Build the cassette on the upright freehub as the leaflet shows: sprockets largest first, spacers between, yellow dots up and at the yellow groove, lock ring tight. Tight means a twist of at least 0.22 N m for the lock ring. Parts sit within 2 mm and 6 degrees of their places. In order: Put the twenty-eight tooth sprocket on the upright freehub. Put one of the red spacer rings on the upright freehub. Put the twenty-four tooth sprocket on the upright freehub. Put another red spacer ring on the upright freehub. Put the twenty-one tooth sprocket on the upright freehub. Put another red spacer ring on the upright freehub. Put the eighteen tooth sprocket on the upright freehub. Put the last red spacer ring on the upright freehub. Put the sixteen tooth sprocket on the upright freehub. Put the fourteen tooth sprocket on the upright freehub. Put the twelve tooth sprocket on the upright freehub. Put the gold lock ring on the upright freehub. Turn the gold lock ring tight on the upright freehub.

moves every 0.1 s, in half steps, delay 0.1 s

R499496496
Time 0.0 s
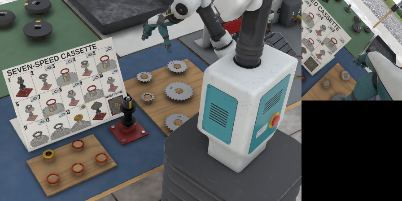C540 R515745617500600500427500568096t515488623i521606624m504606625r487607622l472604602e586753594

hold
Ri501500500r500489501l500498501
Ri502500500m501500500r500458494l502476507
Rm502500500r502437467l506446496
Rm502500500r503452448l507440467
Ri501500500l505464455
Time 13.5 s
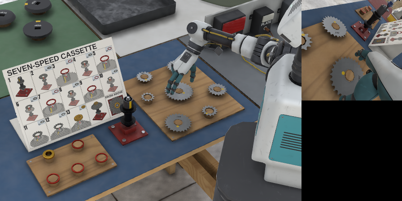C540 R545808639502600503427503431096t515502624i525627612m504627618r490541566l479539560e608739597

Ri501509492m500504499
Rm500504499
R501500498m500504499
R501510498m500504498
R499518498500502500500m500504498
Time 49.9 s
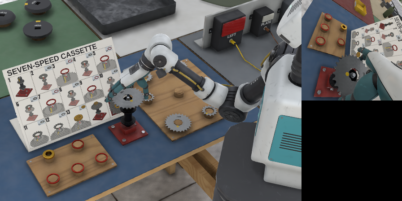C540 R494781583505600504402505482096t516500624i526638603m503627621r491540566l479539560e581767562

R501500498492510502500
hold
R501496498
hold
hold
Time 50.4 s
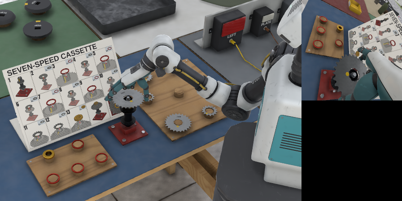C540 R495781583503600497401503489096t516500624i526638603m503627621r491540566l479539560e583767564

R501496498498500499500
hold
R500498500
R499498498
hold
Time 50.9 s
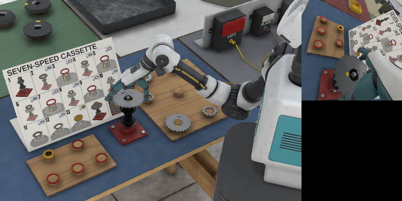C540 R495781583504600496401504489096t516500624i526638603m503627621r491540566l479539560e583767564

R501496496
R503498495
hold
R501498496
R501496496502500499500
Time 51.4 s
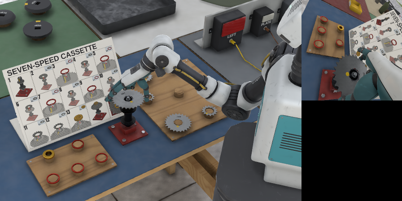C540 R495782583504600496401504489096t516500624i526638603m503627621r491540566l479539560e583767564

R501496496
R501496496504500501500
R501498496506500500500
R501498496506500500500
R501498498506500500500
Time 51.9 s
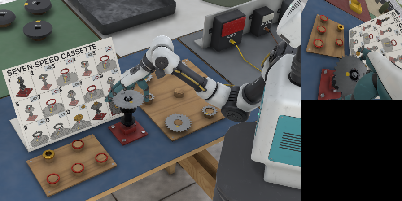C540 R495782583504600499401504489096t516500624i526638603m503627621r491540566l479539560e583767562

R501498498505500503500
hold
hold
hold
R501504498
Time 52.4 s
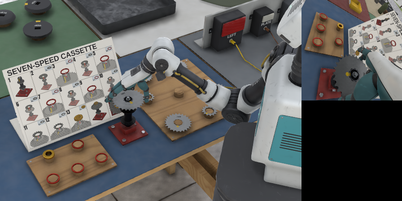C540 R495782583503600502401504489096t516500624i526638603m503627621r491540566l479539560e583768561

R499512498
R501516498
R501516498
R501516498
R499516498
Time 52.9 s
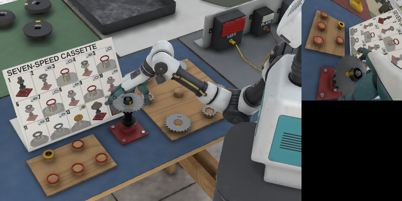C540 R495786583503600502401504489096t516500624i526638603m503627621r491540566l479539560e584769560

R501512498
R501508498
hold
hold
hold
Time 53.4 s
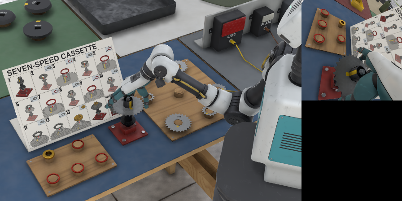C540 R495789583503600502401504489096t516500624i526638603m503627621r491540566l479539560e585770559

Rt498488499m500509495
Rt498489499m500512493
Rt498488498m500512493
R501498498t501498499m501504497
Rt502504501m501499501
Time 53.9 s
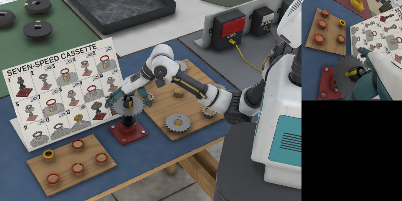C540 R495789583503600502401503489096t514487622i526638603m503639614r491540566l479539560e585770559

Rt502507502m501497502
Rt501501501
hold
Rt501499500
Rt501504501
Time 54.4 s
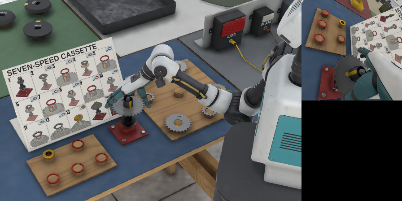C540 R495789583503600502401503489096t516490624i526638603m504636616r491540566l479539560e585770559

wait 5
R499498498
hold
hold
hold
R501484496
R501468496
R499448498
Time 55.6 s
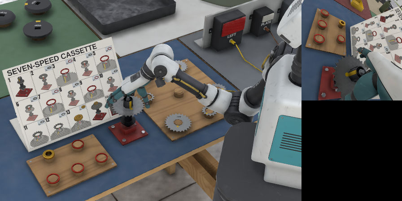C540 R495788583503600502401503489096t517494625i526638603m504636616r491540566l479539560e585770559

R499438498
R501440498
R501448498
R501460498
R499472498
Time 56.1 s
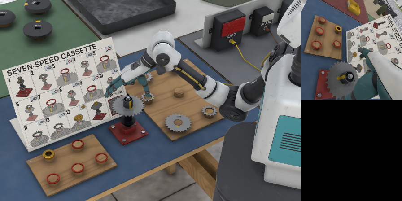C540 R495775583503600502401503489096t517494625i526638603m504636616r491540566l479539560e581767563

R501484498
hold
hold
hold
R484498488t498510500i498457522m502458510
R465498479i498450522m502458509
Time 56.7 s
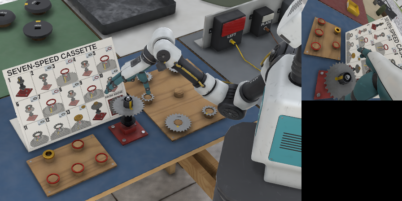C540 R495773583503600502401503489096t517494625i526638603m504636616r491540566l479539560e580766564

R439502467500502500500t499509499i499459514
R422510459501506502500t500508499i500480502m500489499
R409518450499508502500t500504499i500493500m500488500
R406526447499508504500t500505500i500499500m500492501
R409538449501508504500t500508500i500499500m500499500l500500499
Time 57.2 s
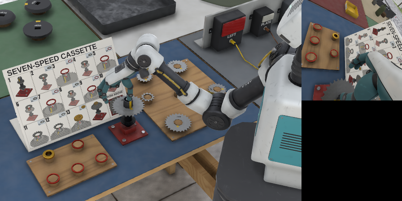C540 R479775575503600500400503492063t515509624i524584625m506590625r491540566l479539560e564765549

R412548452501510504500t500502500i500498500m500496500l500500499
R417558455501510504500t500503500i500497500m500497500
R420566458499510504500t500497500i500499500m500496500l500500501
R432576463502508506500t500498500
R444580470502508506500
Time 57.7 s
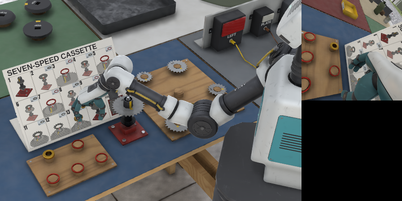C540 R457789564501600499400501500055t515513624i524582625m506583625r491540566l479539559e551759535

R463574477
R475562486
R490548493501502502500
R497530497
R499514498
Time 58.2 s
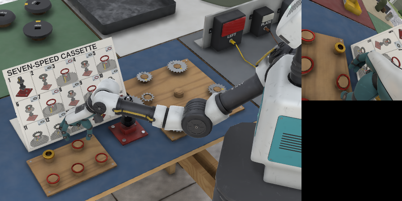C540 R447806559499600500400499503056t515512624i524583625m506583625r491540566l479539560e546755532

hold
hold
hold
R502504499
R502512499501500502500
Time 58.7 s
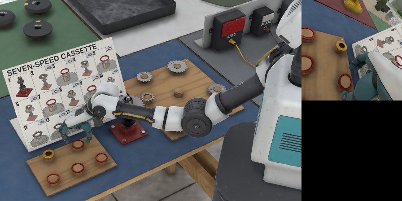C540 R447808559498600500400498503056t515512624i524583625m506583625r491540566l479539560e546755532

R502516499
R504516499
R501512498
R501508498
R501502498
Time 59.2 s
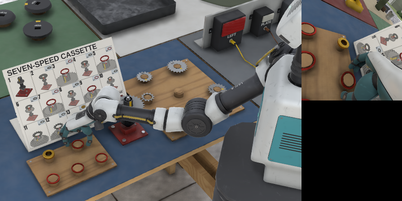C540 R447813559498600500400498503056t515512624i524583625m506583625r491540566l479539560e546755532

hold
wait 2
Rt500506500i500494500m500494500
Rt500512500i500488500m500488500
Rt500502500i500499500m500499500
Rt500505500i500498500m500499500r500500498l500500498
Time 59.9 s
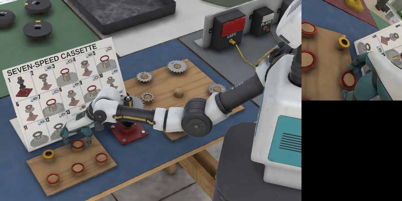C540 R447813559498600500400498503044t515517624i524576625m506576625r491540566l479539560e546755532

Ri500496500m500496500r499500500l500500499
Ri500495500m500495500
Rt500499500i500499500m500498500
Rt500505499
Ri499499500m500500499r500500497l501500498
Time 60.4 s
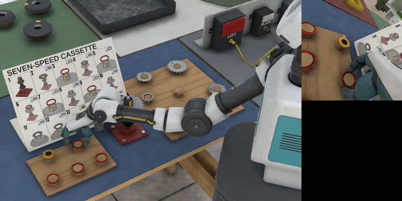C540 R447813559498600500400498503039t515520624i524573625m506573626r490540565l478539559e546755532

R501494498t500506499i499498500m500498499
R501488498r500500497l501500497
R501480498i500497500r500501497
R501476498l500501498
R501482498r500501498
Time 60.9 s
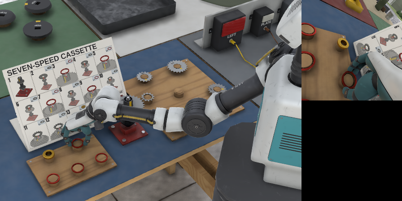C540 R447811559498600500400498503038t515521624i524574626m506574625r490540562l479539556e546755532

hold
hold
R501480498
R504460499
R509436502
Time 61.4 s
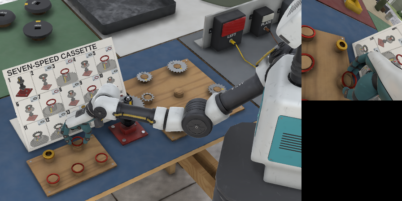C540 R447809559498600500400498503038t515521624i524574626m506574625r490541560l478540555e547755532

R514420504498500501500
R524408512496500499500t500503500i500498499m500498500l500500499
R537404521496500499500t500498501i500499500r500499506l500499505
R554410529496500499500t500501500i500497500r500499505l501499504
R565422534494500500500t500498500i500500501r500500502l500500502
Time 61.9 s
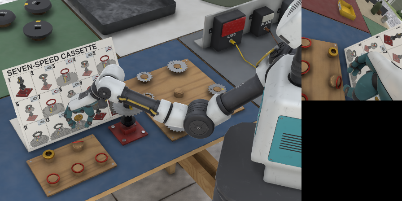C540 R452790562497600498400497504030t515526624i524570625m506571625r490541561l478540556e549757533

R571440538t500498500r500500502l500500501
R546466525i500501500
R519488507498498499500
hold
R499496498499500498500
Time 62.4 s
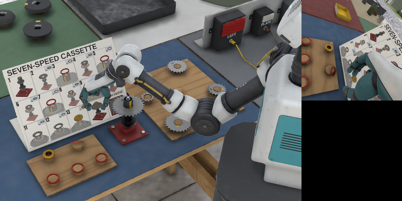C540 R464778568497600495400497504032t515523624i524570626m506570625r490540566l478539559e555761540

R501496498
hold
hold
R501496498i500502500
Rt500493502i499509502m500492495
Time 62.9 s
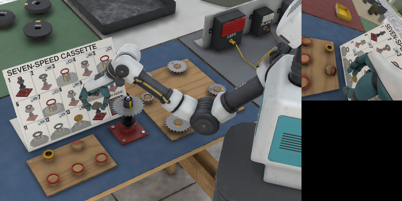C540 R464778568498600495400498504032t515523624i524570626m506570625r490540566l478539559e554761540

Rt500481502i497520502m499479481
R501496498t500475501i494527499m500474461
Rt501477498i494521497m501483462
Rt501485497i495511497m501496474
Rt500490497i497506498m500500488
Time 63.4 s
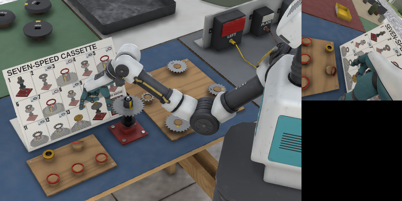C540 R464778568498600495400498504058t515498626i518599626m506543586r490540566l478539559e554761540

hold
Ri500503499m500500498
Rt500499500
Ri500501500
R497500497t500516502i499485502
R486508494500498500500t500517502i500482502
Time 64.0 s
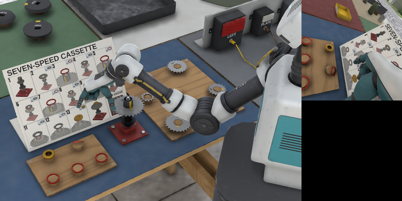C540 R464778568498600495400498504072t515488623i515606624m506543574r490540566l478539559e554761540

R472520487502494499500t500514501i500486501
R458536483504488499500t500510500i500491500
R451550480506484498500t500505500i500495500r500500499
R451564482506480500500t500502500i500500499r500500499
R456570483506480500500t500505500i500495500
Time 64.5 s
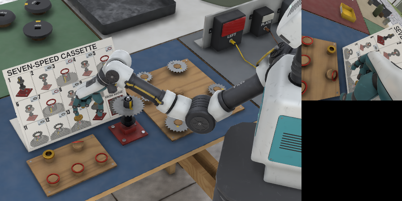C540 R456785566500600496400499496040t515509625i515584626m506543574r490540566l478539559e549757538

R465574485506484500500t501516498i501485499m500500497r500500498l501500498
R474568489504488501500t500499499i500498500m500501500r500500501l501500500
R485560492t500496500i500505500m500500501r500500501
R491546496
R497534497l500500501
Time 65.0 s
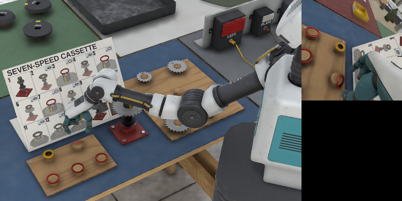C540 R447803563500600500401500484034t515513624i515580625m506544574r490540566l479539559e543751538

R499518498
R501506498
hold
hold
R501506498501500502500
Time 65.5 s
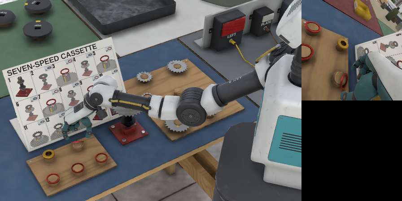C540 R447808563500600500401500484037t515511625i515583625m506543574r490540566l479539560e543750539

R503516495501502502500
R503522495501502502500
R501520496501502502500
R501516498
R501510498
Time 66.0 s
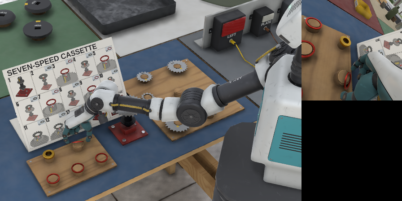C540 R446813563499600500401499485037t515511625i515583625m506543574r490540566l479539560e543750538

hold
hold
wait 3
R504496499
hold
hold
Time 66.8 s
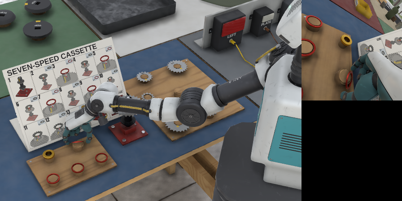C540 R447814563498600500401498485037t515511625i515583625m506543574r490540566l479539560e543750538

hold
Rt500506500i500494500
Rt500512500i500488500
Rt500503500i500495500
Rt500505499i500496499m500500498r500500499l500500499
Rt500505499i500496499m500500497r500500497l500500497
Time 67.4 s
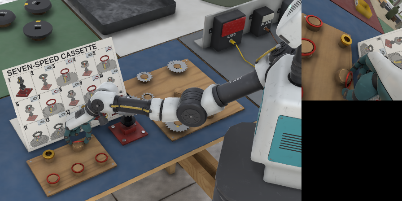C540 R447814563498600500401499485026t515518625i515575626m506543574r490540566l479539560e543750538

Rm500500497
Rm500500497r500500497l501500497
R501494498i500496500m500500497r500500497l501501498
R501490498m500500497r500501498l500501498
R501486498t500505500i501495500r500501498
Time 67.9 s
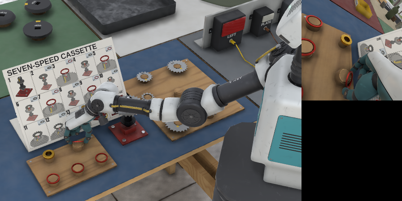C540 R447814563498600500401498485024t515520624i515574625m506543570r490540562l479540556e543750538

R501482498
R503478497
R501476498
R503476497
R501478498
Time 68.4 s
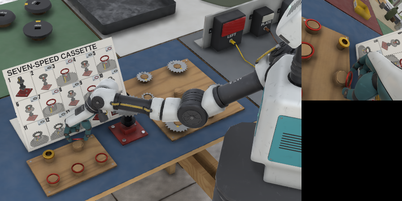C540 R447811563498600500401498485024t515520625i516574626m506543568r490541560l478540555e544751538

R501484498
hold
hold
hold
R502496493
R503498487
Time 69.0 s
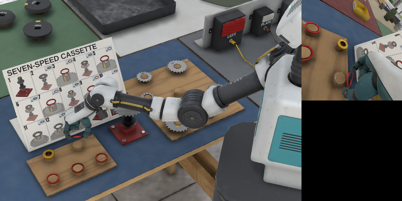C540 R447808563498600500401499485024t515520625i516574626m506543568r490541560l478540555e544752538

R504500484
R504500486
R504502491
R502504493
R501504496
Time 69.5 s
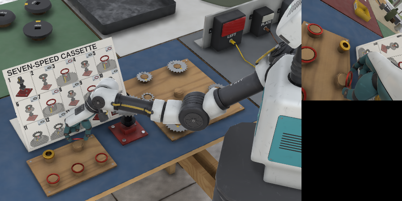C540 R447809561498600500401498485024t515520625i516574626m506543568r490541560l478540555e545753536

R500504494
R502502493
R502502493
hold
hold
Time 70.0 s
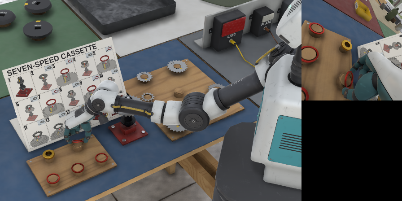C540 R447810560498600500401498485024t515520625i516574626m506543568r490541560l478540555e545753536

hold
R501500498
R503502495
R503504495
R503506495
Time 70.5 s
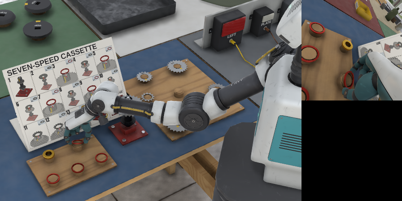C540 R447811560498600500401498485024t515520625i516574626m506543568r490541560l478540555e545753536

R501506496
R501504496t500505499i500496499m500501499
R501502498
R501504498
hold
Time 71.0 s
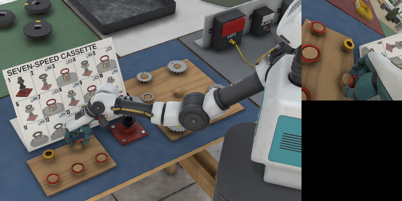C540 R447812559498600500401498485019t515523624i516570625m506544567r490541560l478540555e544753536

R503502497
R503498497
R503494497
R501486498
R501478498
